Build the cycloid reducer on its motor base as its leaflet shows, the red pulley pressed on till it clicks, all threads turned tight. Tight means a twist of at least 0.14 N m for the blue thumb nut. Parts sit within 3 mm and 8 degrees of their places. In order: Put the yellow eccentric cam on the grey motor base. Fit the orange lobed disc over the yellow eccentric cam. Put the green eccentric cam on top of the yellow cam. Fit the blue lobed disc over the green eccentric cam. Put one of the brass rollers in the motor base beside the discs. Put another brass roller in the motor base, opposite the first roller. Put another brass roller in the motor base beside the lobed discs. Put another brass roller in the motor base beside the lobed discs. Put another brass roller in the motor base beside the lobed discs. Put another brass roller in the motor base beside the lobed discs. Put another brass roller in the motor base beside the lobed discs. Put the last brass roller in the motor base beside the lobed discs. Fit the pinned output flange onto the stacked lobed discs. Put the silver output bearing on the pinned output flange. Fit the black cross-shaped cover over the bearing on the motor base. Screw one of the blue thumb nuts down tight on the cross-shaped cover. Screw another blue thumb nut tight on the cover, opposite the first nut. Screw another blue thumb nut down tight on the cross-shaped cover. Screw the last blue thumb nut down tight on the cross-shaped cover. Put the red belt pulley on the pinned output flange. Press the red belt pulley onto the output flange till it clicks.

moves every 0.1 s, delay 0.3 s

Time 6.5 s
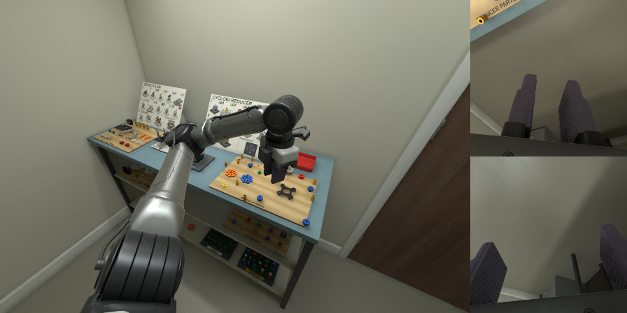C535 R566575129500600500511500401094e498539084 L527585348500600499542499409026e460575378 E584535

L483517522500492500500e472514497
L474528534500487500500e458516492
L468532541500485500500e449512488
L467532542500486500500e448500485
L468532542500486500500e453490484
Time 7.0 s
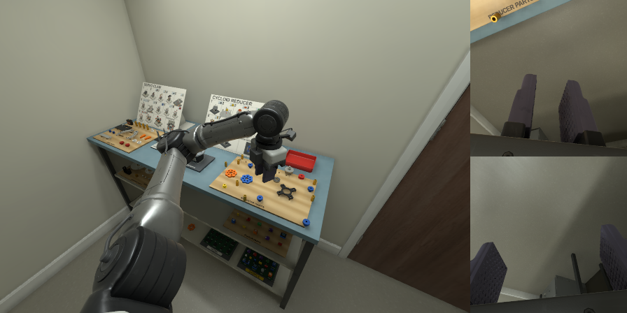C535 R566575129500600500511500401094e498539084 L521591355500600500550500414026e451581377 E584535

L469532542500486500500e456483483
L469531542501488500500e465486484
L469532541501489500500
L472537537500490500500
L477540531500491500500
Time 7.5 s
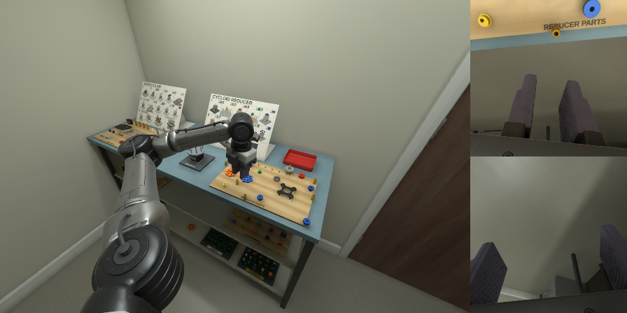C535 R566574129500600500511500401094e498539084 L504608378500600499572499431026e424579369 E584535

L485535520500494500500
L493527509500496500500e497506498
L499516502
hold
hold
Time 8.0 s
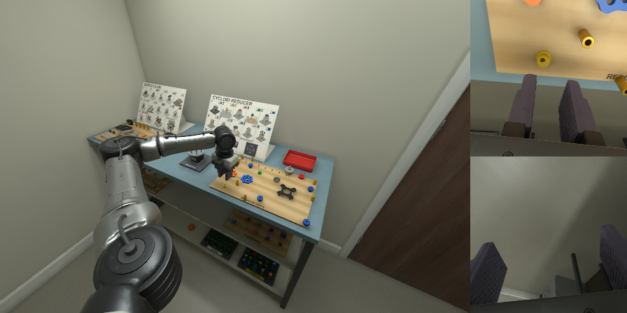C535 R566575129500600500511500401094e499539084 L489629397500600500583500445026e415579364 E584535

hold
L500511500
L500522501
L499524500
L499520500
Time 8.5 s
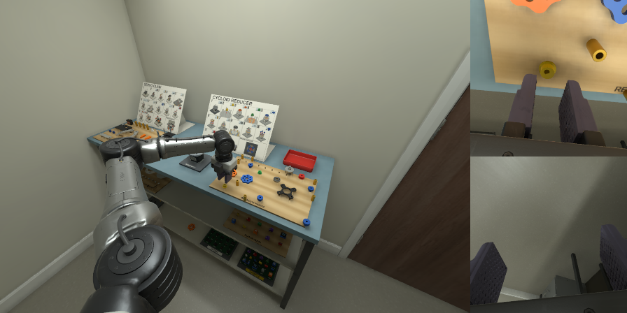C535 R566575129500600500511500401094e499539084 L489632397500600500584500446026e415579364 E584535

L500512500
L500504500501500499500
L500500500
L500499500500500500485
hold
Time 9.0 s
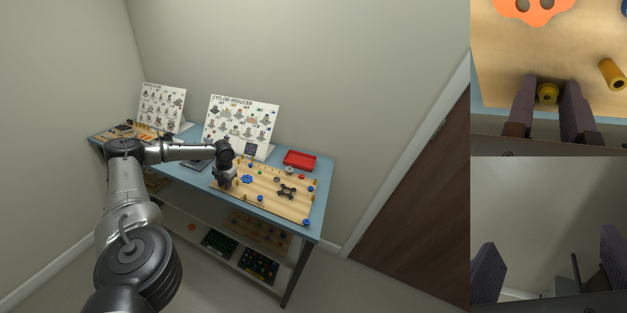C535 R566575129500600500511500401094e499539084 L489642397500600500584500445026e416579365 E584535

hold
hold
hold
hold
hold
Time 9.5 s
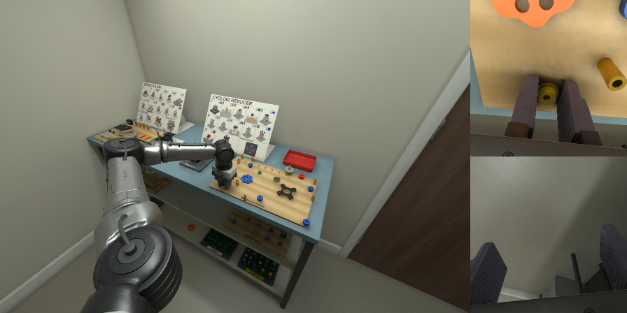C535 R566575129500600500511500401094e498539084 L489641397500600500584500445018e416579364 E584535

L500500500500500500495
L500500500500500500504
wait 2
L499490501500498500500e499504499
L498479503500496500500
L492469510500490500500
L484464520500484500500
L476467531500478500500
L470474538500473500500e495498497
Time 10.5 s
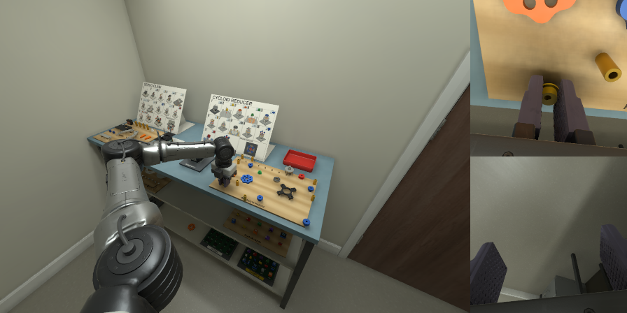C535 R566575129500600500511500401094e498539084 L489637398500600500585500448015e415580364 E584535

L467480542500470500500e500500500
L467483543500469501500e503499502
L468484543500469501500
L467484543501470501500
L466484543501472500500
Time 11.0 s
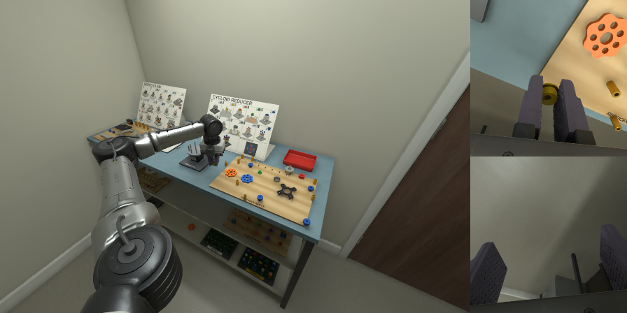C535 R566574129500600500511500401094e498539084 L475621415501600500599499489015e412578362 E584535

L467486542501475500500
L473492536501481501500
L480499528501487501500
L488507516501493501500
L495512506
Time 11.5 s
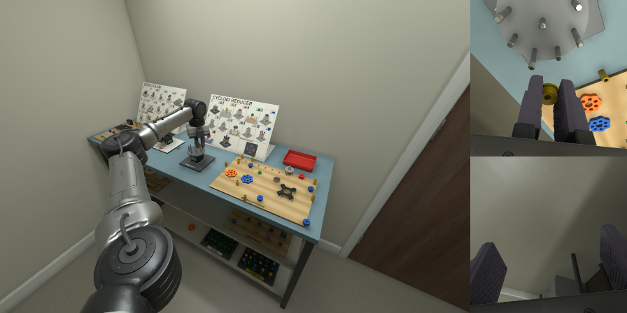C535 R566575129500600500511500401094e499539084 L457612438501600500591499542015e419575366 E584535

L499509501
L500503501500500500500
L500500501
hold
L500501500
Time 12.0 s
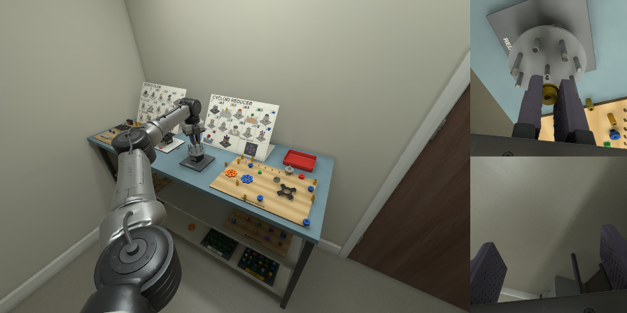C535 R566575129500600500511500401094e499539084 L451615446500600500585500553015e424575369 E584535

L499503500498502497500
L499506500497503494500
L500509500498502495500
L500511500499501498500
L501509500
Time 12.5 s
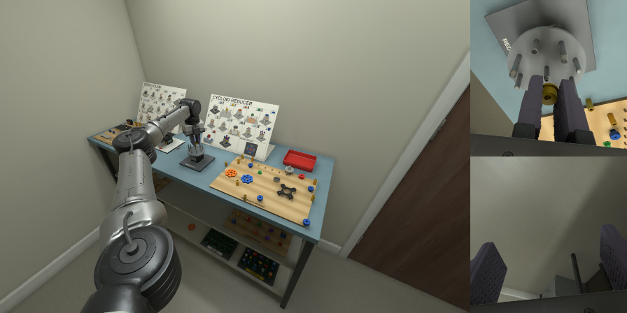C535 R566575129500600500511500401094e499539084 L451616446502600499585499552015e424575369 E584535

L501505500501500500500
L500502500505500502500
L500502501509500503500
L499502500506500507500
L498502500500500510500
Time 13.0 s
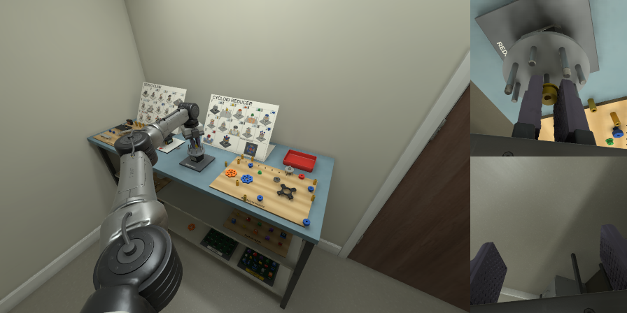C535 R566575129500600500511500401094e499539084 L451620446506600497586496551015e424577369 E584535

L499502499493500506500
L500502498490499499500
L500502498494500493500
L501502499500500491500
L500502499503500497500
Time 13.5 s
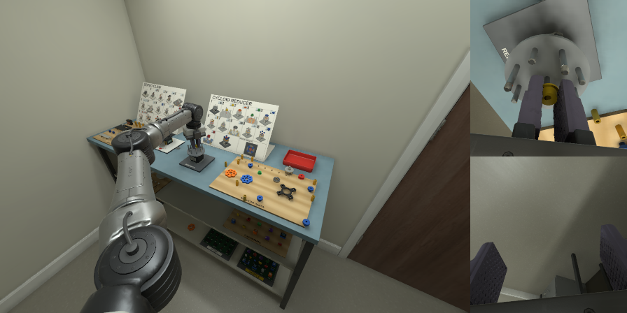C535 R566575129500600500511500401094e498539084 L451620446496600499586504550015e426576370 E584535

L500503499504500503500
L500503500503500504500
hold
hold
L499501500504500501500
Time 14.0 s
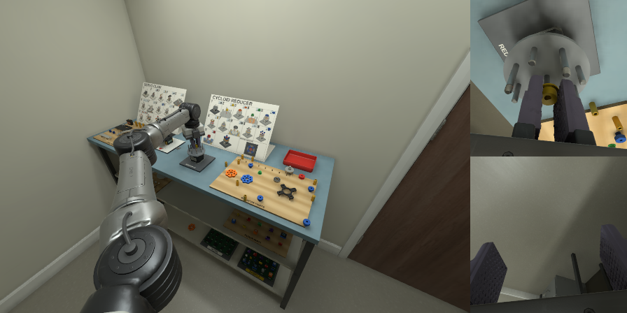C535 R566575129500600500511500401094e499539084 L451620446502600499586499550015e423576369 E584535

L499500500507499502500
hold
L499501501501500501500
L499501500496500503500
L499501499492500504500
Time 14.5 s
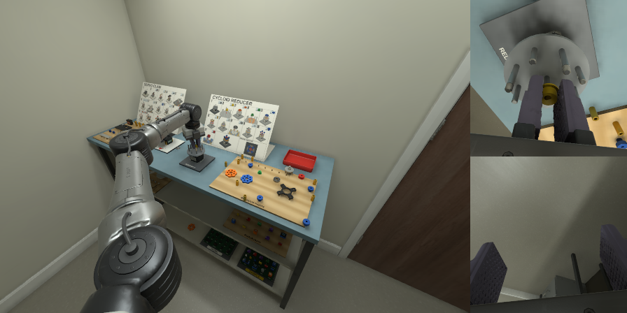C535 R566575129500600500511500401094e498539084 L451620446499600505586498551015e421576367 E584535

L500500499491500499500
L500501499494500493500
L501501499501500491500
L501500500507500494500
L500500500508500501500
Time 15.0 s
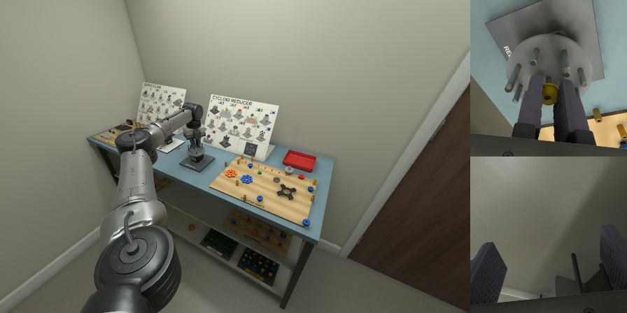C535 R566575129500600500511500401094e498539084 L450620446497600497586504551015e425576370 E584535

L499500501506500507500
L499501500500500505500
L500501500495499500500
L500501500
hold
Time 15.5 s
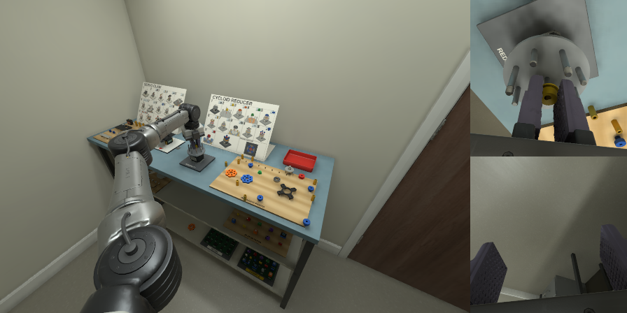C535 R566575129500600500511500401094e499539084 L451620446500600505586497550015e421576367 E584535

hold
hold
L500504500499501500500
L500509500
L500511500500500500500
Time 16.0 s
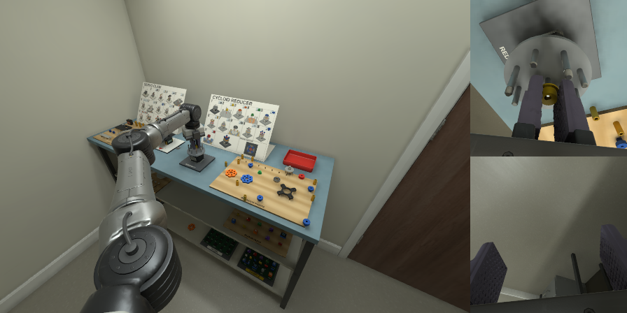C535 R566575129500600500511500401094e499539084 L451621446500600501586499551015e423576368 E584535

L500510500500499500510
L500505500500500500503
hold
hold
hold
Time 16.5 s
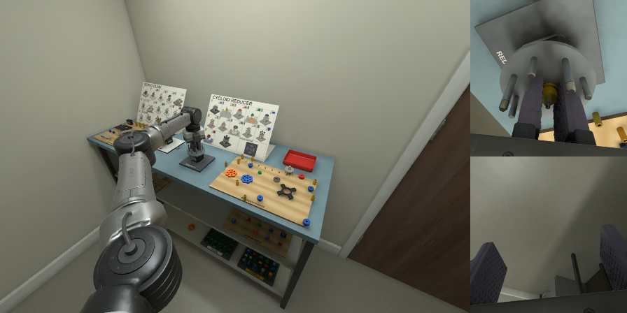C535 R566575129500600500511500401094e498539084 L451625446500600500586500551015e423577369 E584535

hold
hold
hold
hold
hold
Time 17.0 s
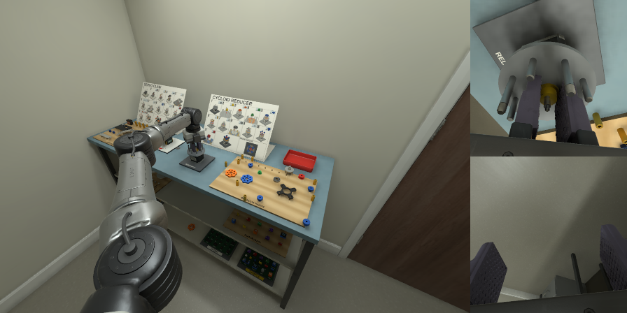C535 R566575129500600500511500401094e498539084 L451625446500600500586500550018e423577369 E584535

L500489500
L500477500e500497500
L500471500
L502472499500499500500
L512482493500497500500
L525494486500495500540
L538503478500491500540
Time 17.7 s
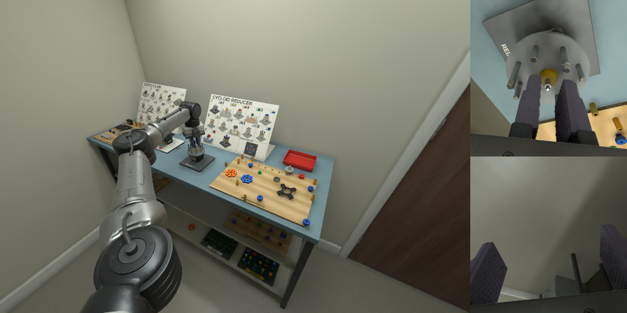C535 R566575129500600500511500401094e499539084 L451615446500600500586500551018e423575369 E584535

L547509472500487500540
L550511470500485500540
L551512471499484500534
L551513471499483499500
L551514471500483499500
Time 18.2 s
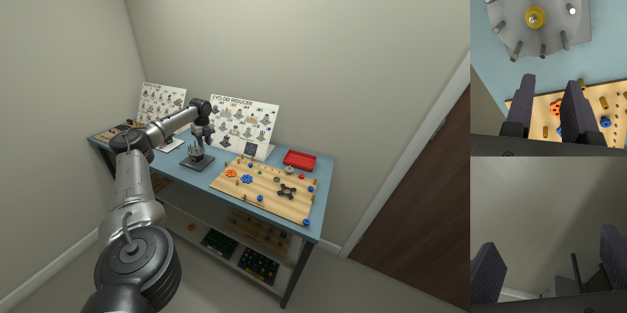C535 R566574129500600500511500401094e499539084 L469615435500600501577500564037e422575368 E584535

L546520472500485500500e515505507
L540525476499488500500
L526525485499492499500
L512522494500495499500
L503513498
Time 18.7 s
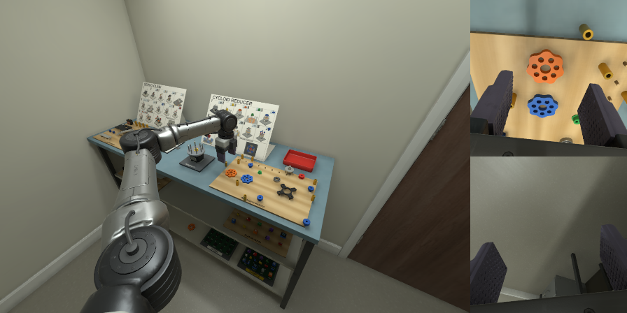C535 R566575129500600500511500401094e498539084 L495624420499600500554500584066e430577372 E584535

hold
hold
hold
hold
L499512500
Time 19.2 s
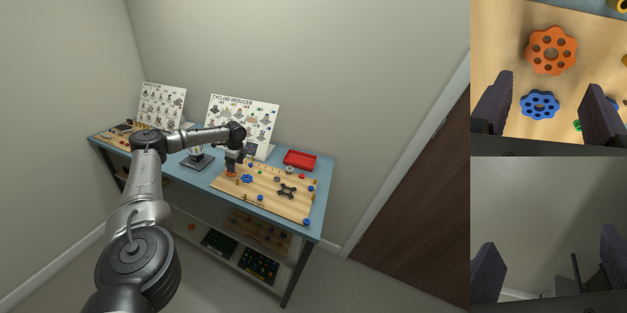C535 R566574129500600500511500401094e498539084 L501630417500600500549500587066e432576372 E584535

L499523500
L499525499
L500521499
L500513500
hold
hold
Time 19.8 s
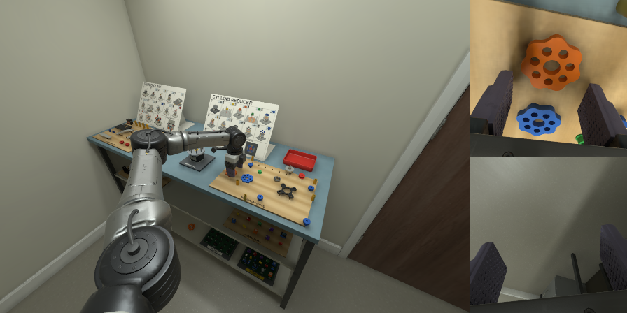C535 R566574129500600500511500401094e498539084 L500638417500600500549500587066e433577373 E584535

L500500500500500500486
hold
hold
hold
hold
hold
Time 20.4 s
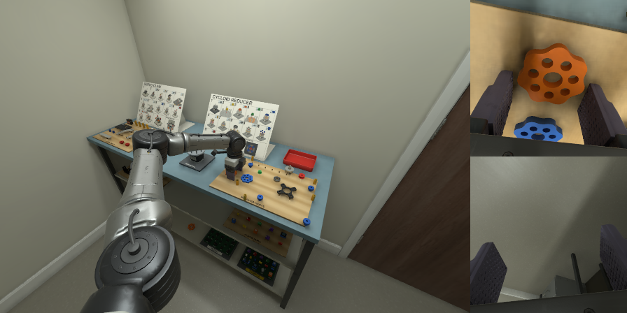C535 R566574129500600500511500401094e498539084 L500641417500600500549500587063e433577373 E584535

L500499500500500500495
hold
L500500500
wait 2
L500489500
Re500500499 L497476501e494502498
L487465508
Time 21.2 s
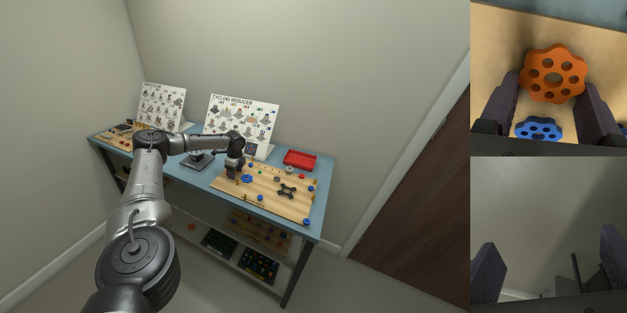C535 R566574129500600500511500401094e498539084 L500641417500600500549500587056e433577373 E584535

L475461515
L464465522
L456471526
L453476528e487500495
L452479529
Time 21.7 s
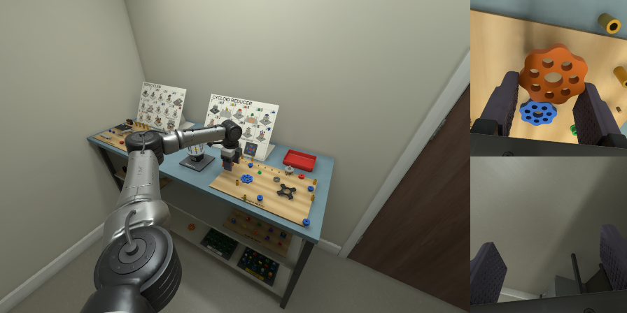C535 R566574129500600500511500401094e498539084 L493626421501600500549499587056e427576370 E584535

L452480528
L453481528
L460487524
L470496518
L483506510
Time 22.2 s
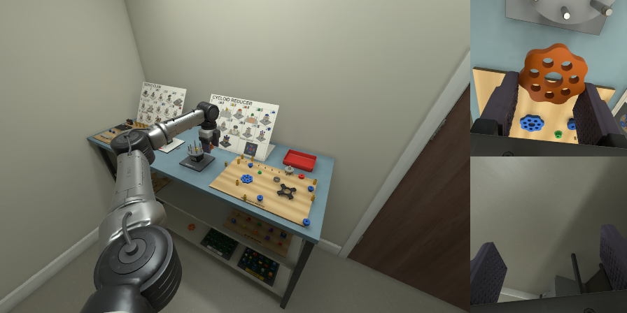C535 R566574129500600500511500401094e499539084 L469614435501600500549500587056e422575368 E584535

L494512505
L499510501
hold
L500500500
hold
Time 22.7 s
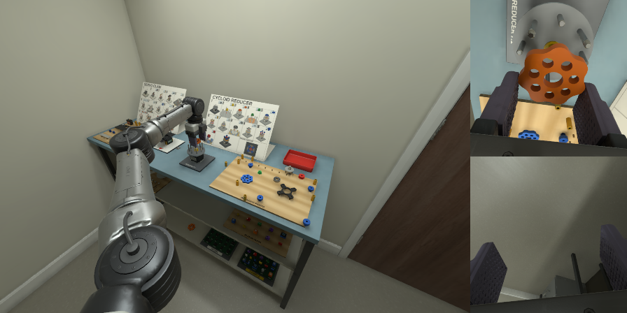C535 R566575129500600500511500401094e499539084 L455614443500600500549500587056e423574368 E584535

L501500500500500501500
L501503500502500505500
L501506500505500509500
L501511500504500507500
L500515500
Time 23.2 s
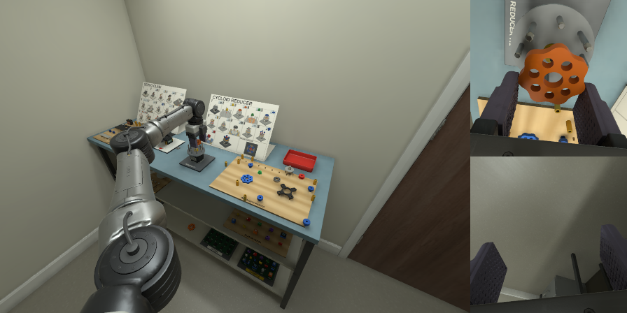C535 R566575129500600500511500401094e499539084 L456615443497600501549500587056e423574368 E584535

L500515500
L500513500
L500508500
L500504500
hold
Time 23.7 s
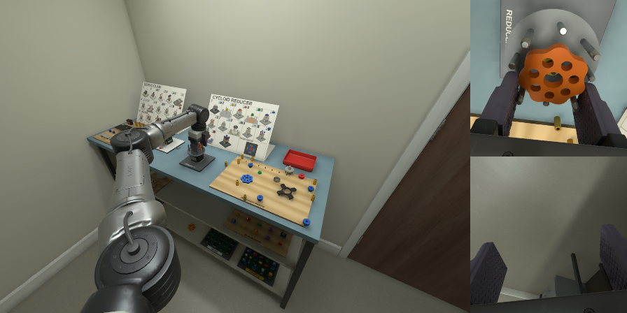C535 R566574129500600500511500401094e499539084 L456621443491599505549500587056e422575368 E584535

L499501500
L499501501
L498500501
L499500501499500499500
L500500500499500497500
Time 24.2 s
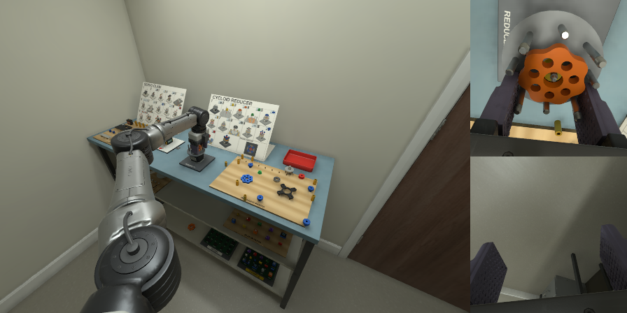C535 R566574129500600500511500401094e499539084 L455623443491599505549500587056e422575368 E584535

L500499500498500495500
L500499500497500494500
L501500500497500496500
L501501500498500498500
hold
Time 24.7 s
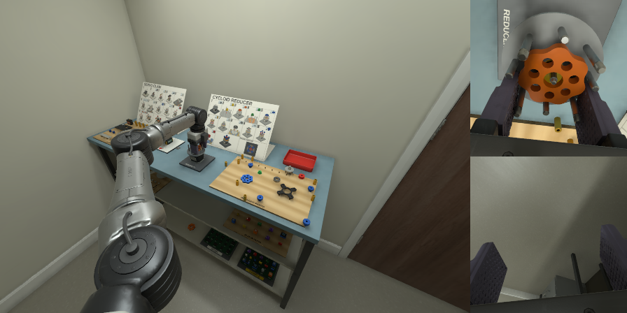C535 R566574129500600500511500401094e499539084 L455623443497600502549500587056e422576368 E584535

L500500500500500499500
hold
hold
L501503499
L501505499500500500510
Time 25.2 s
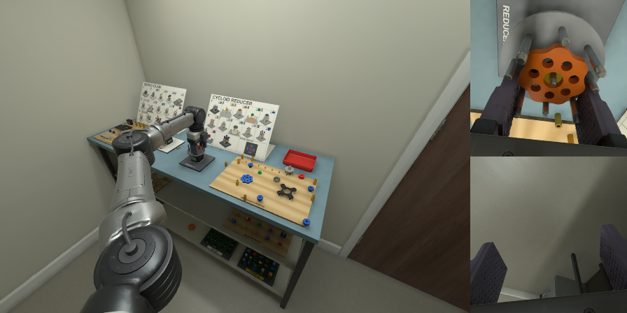C535 R566574129500600500511500401094e499539084 L455623443500600500549500587056e423577368 E584535

L501504499500500500504
hold
hold
hold
hold
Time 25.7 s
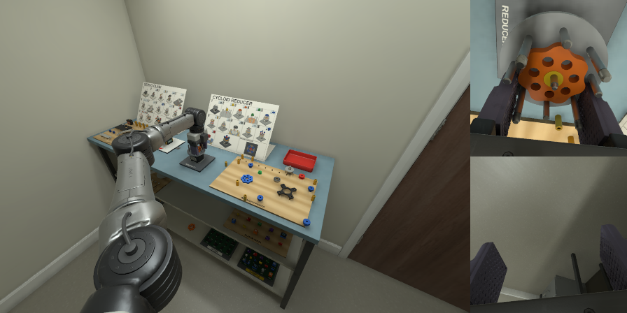C535 R566575129500600500511500401094e499539084 L456625443500600500549500587063e422577368 E584535

hold
hold
L500488500
L500477500
L502474500
L508478498500501500500
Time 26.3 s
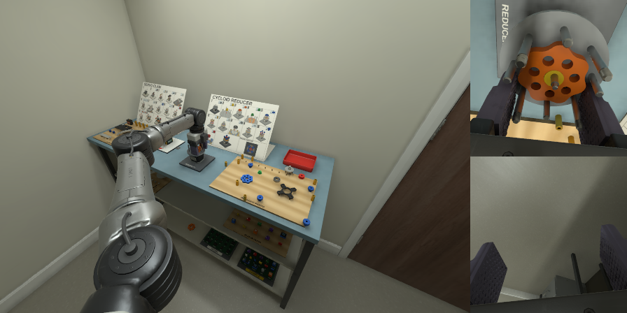C535 R566574129500600500511500401094e499539084 L456624443500600500549500587060e422577368 E584535

L524487493500504500500e506499503
L540496488500507500466e510502505
L551503485500510500500e514504507
L556507483500512500500
L559508482500514500500
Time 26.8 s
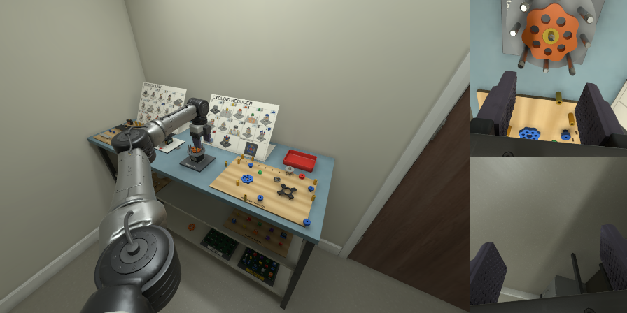C535 R566575129500600500511500401094e499539084 L463614441500600500552500585060e424574369 E584535

L559508482500516500500
L559507482500516500500
L558508482500516500500
L558508483499516500500
L558509483499515499500
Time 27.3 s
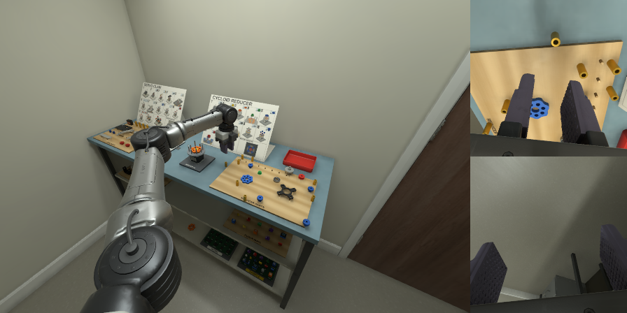C535 R566575129500600500511500401094e499540084 L497618430500600500574500567026e438576374 E584535

L554514484500512499500
L546521486500510500500
L530523490500507500500
L514522495500504500500
L503513499
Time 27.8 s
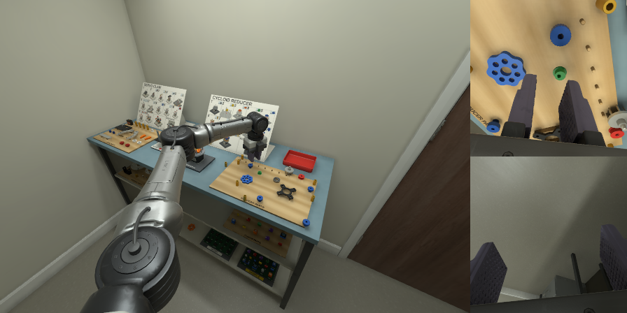C535 R566575129500600500511500401094e499540084 L525624422500600500588500548026e454576378 E584535

hold
hold
hold
L500511500
L499522500
L498524500501501500500
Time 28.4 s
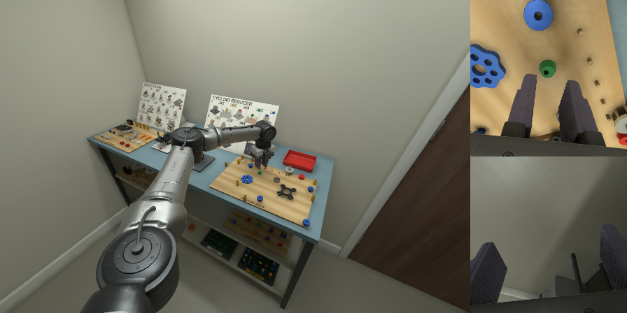C535 R566575129500600500511500401094e499540084 L531632420500600500590501543026e461577378 E584535

L499521500
L500512500
hold
hold
L500500500500500500485
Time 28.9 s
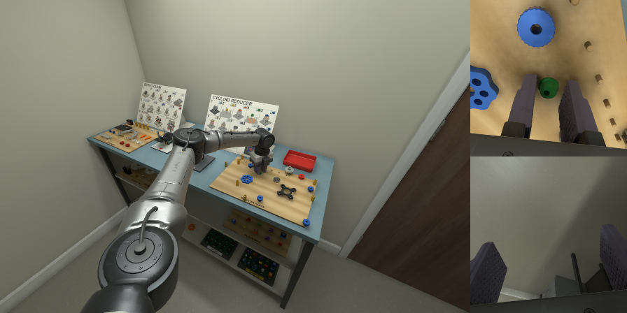C535 R566575129500600500511500401094e499540084 L530641420500600501591500542026e462578378 E584535

hold
L500500500
hold
hold
hold
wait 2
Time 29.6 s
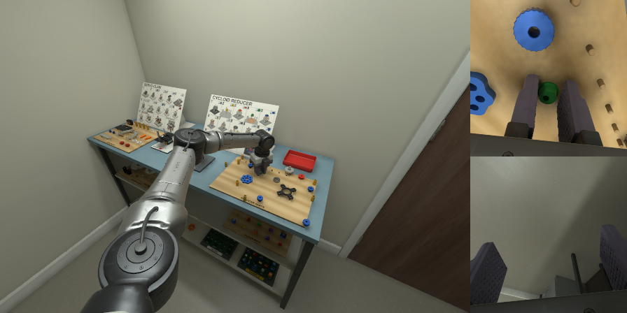C535 R566575129500600500511500401094e499540084 L530642420500600501591500542018e462578378 E584535

L500500500500500500495
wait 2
L499489500500498500500
L496477501500495500500
L485468505500488500500
L472465510499480500500e475497498
L459472514499474500500e468498498
L450480516500469500500e463499496
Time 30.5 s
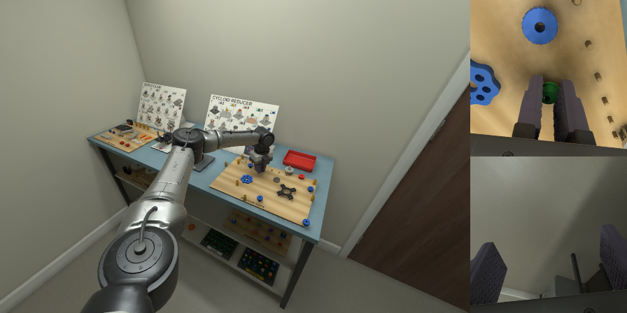C535 R566575129500600500511500401094e499540084 L530637420500600501589500545015e461578378 E584535

L445485517500464500500
L445488517500462500500
L445489518500461500500
L445489518500461500500
L445488518500461500500e476501493
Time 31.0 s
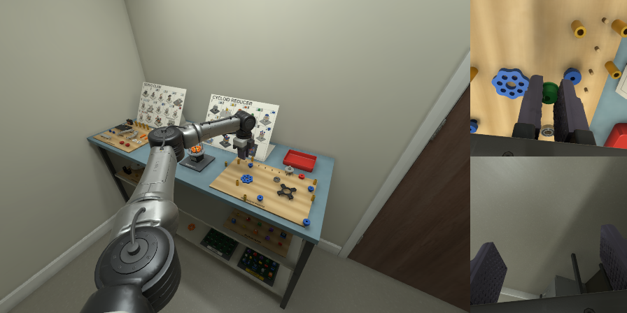C535 R566574129500600500511500401094e499539084 L507622428501600500555500584015e444576376 E584535

L445488518500461501500
L445489518500464500500
L446489518500468500500
L449491516500473500500
L455496514500479501500
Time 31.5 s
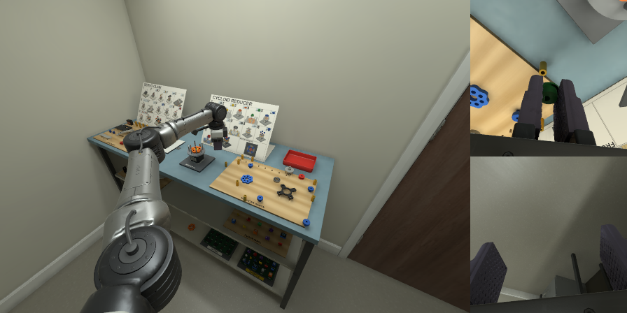C535 R566575129500600500511500401094e499540084 L474616439500600500476500597015e427575370 E584535

L469503510500486501500
L484508506500493500500
L495507502
L499502500
hold
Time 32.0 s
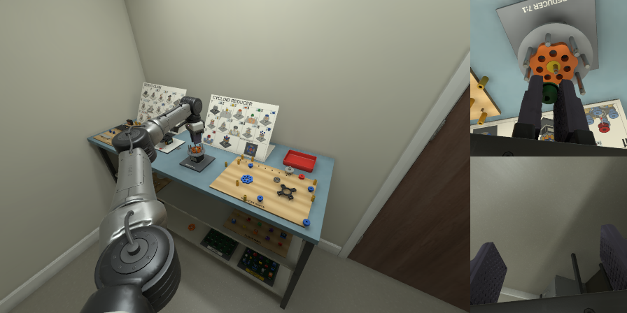C535 R566575129500600500511500401094e499540084 L451614446500600500439500580015e424574369 E584535

hold
L501504500499500497500
L501507500497500494500
L500510500
L500511500499500498500
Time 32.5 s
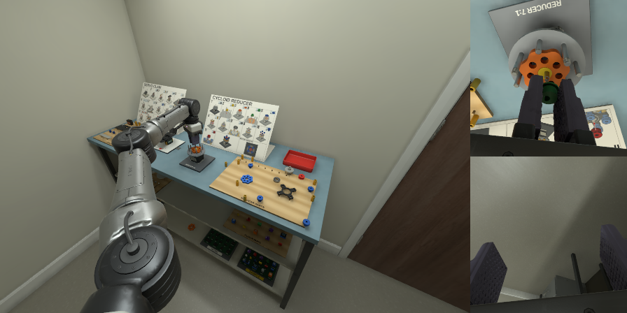C535 R566575129500600500511500401094e499540084 L450615446500600500439500579015e424574369 E584535

L501508500
L500505499501500500500
L500502500505500502500
L500501501509500504500
L499501500505499507500
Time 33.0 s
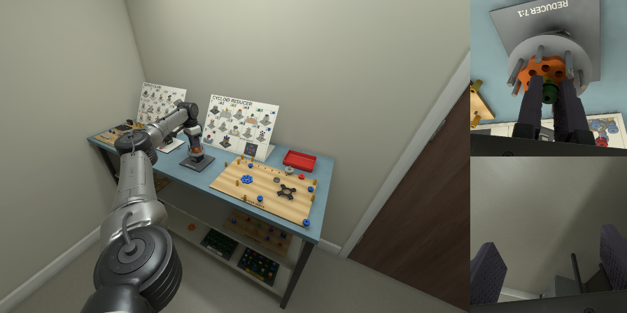C535 R566575129500600500511500401094e499540084 L450620446507600497439507579015e424577369 E584535

L499501500499499509500
L500501499493500506500
L500501498490500500500
L500501499494500493500
L501501499500500491500
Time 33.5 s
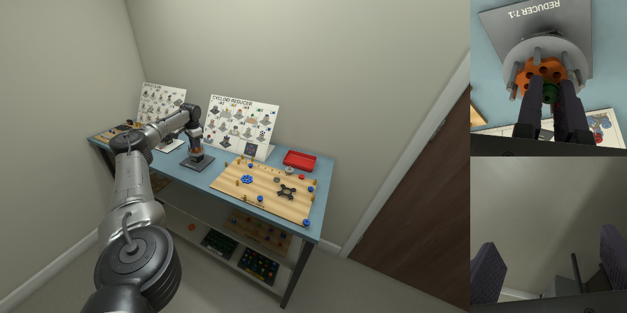C535 R566575129500600500511500401094e499540084 L450620446497600504439495579015e422575368 E584535

L501501499504500497500
L501501500504500503500
hold
L500501500501500501500
hold
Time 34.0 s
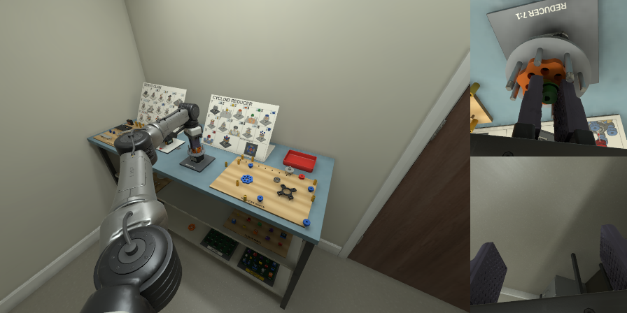C535 R566575129500600500511500401094e499540084 L450620446503600498439503579015e424576369 E584535

hold
L500504500
L500507500500500500510
L500505500500500500504
hold
